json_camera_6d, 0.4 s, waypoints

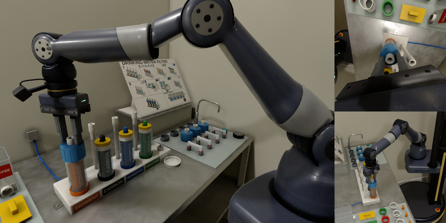R -257 71 485, -1 95 31, -96 -9 25, 34. Base. Camera 418, 1 -95 -31
{"arm": {"position": [-0.257, 0.071, 0.485], "rotation": [-0.264, 0.294, -0.919, -0.964, -0.086, 0.250], "gripper": 0.034}, "base": [0.000, 0.000, 0.000]}

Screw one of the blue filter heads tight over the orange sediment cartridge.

{"arm": {"position": [-0.256, 0.072, 0.485], "rotation": [0.449, 0.279, -0.849, -0.894, 0.131, -0.429], "gripper": 0.000}, "base": [0.000, 0.000, 0.001]}
